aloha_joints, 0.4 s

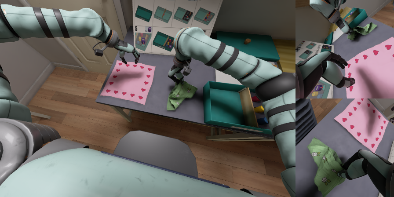R joints 79 33 -58 98 117 -124 41, 459 -59 71, -12 -59 -80, 17 78 -60, 0, tips 12 29 105, 15 41 105, 4 39 106. L joints 99 80 -96 107 134 -44 -28, 509 201 111, 0 0 -100, -34 94 0, 39, tips 12 -14 104, 18 -65 105, 4 -65 105. Torso joints 177. Base. Head 13 54. Camera 170 18 489, 38 13 -91, 22 -97 -5
[1.736, 1.390, -1.682, 1.871, 2.335, -0.774, -0.484, 0.48, 0.012, -0.014, 0.104, 0.018, -0.065, 0.105, 0.004, -0.065, 0.105, 1.377, 0.572, -1.019, 1.705, 2.041, -2.166, 0.721, 0.00, 0.012, 0.029, 0.105, 0.015, 0.041, 0.105, 0.004, 0.039, 0.106, 0.177, 0.000, 0.000, 0.000, 0.227, 0.948]

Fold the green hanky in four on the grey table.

[1.736, 1.391, -1.682, 1.871, 2.336, -0.775, -0.485, 0.49, 0.013, -0.013, 0.104, 0.018, -0.065, 0.105, 0.004, -0.065, 0.105, 1.424, 0.549, -1.084, 1.655, 2.089, -2.205, 0.754, 0.00, 0.014, 0.047, 0.100, 0.016, 0.031, 0.101, 0.004, 0.034, 0.103, 0.177, 0.000, 0.000, 0.000, 0.227, 0.948]
